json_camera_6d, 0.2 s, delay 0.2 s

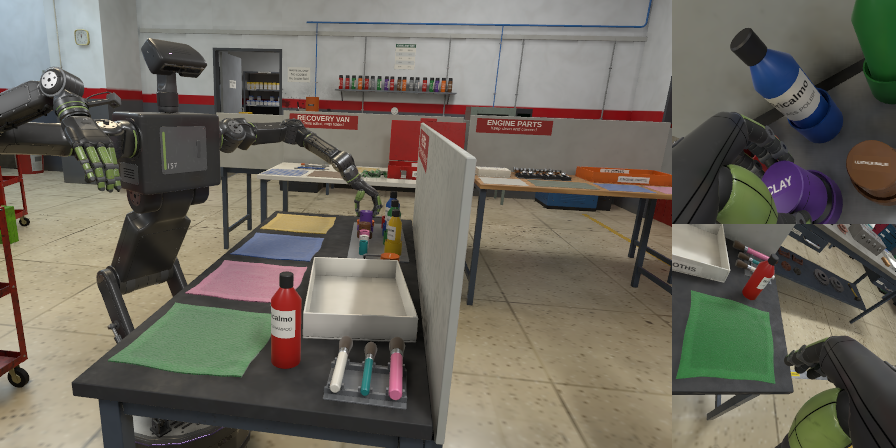R -505 -92 975, -4 97 25, 78 19 -59, 96, tips 15 -12 123, 21 106 124, 4 106 125, -13 107 122, -28 104 102. L 121 -39 1741, -3 97 24, -100 -2 -7, 43, tips 15 -14 124, 21 -71 125, 4 -72 125, -12 -65 122, -28 -90 109. Base. Camera 481, 4 -97 -25
{"right": {"position": [-0.505, -0.092, 0.975], "rotation": [0.621, -0.178, 0.764, 0.783, 0.185, -0.593], "gripper": 0.096, "thumb": [0.015, -0.012, 0.123], "index": [0.021, 0.106, 0.124], "middle": [0.004, 0.106, 0.125], "ring": [-0.013, 0.107, 0.122], "little": [-0.028, 0.104, 0.102]}, "left": {"position": [0.121, -0.039, 1.741], "rotation": [0.065, 0.246, -0.967, -0.997, -0.016, -0.072], "gripper": 0.043, "thumb": [0.015, -0.014, 0.124], "index": [0.021, -0.071, 0.125], "middle": [0.004, -0.072, 0.125], "ring": [-0.012, -0.065, 0.122], "little": [-0.028, -0.090, 0.109]}, "base": [0.000, 0.000, 0.000]}

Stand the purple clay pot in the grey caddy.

{"right": {"position": [-0.505, -0.092, 0.975], "rotation": [0.621, -0.179, 0.763, 0.783, 0.185, -0.594], "gripper": 0.096, "thumb": [0.015, -0.012, 0.123], "index": [0.021, 0.106, 0.124], "middle": [0.004, 0.106, 0.125], "ring": [-0.013, 0.107, 0.122], "little": [-0.028, 0.104, 0.102]}, "left": {"position": [0.121, -0.024, 1.745], "rotation": [0.066, 0.246, -0.967, -0.997, -0.015, -0.072], "gripper": 0.028, "thumb": [0.017, -0.032, 0.122], "index": [0.020, -0.060, 0.123], "middle": [0.005, -0.065, 0.123], "ring": [-0.012, -0.065, 0.122], "little": [-0.028, -0.089, 0.109]}, "base": [0.000, 0.000, 0.000]}
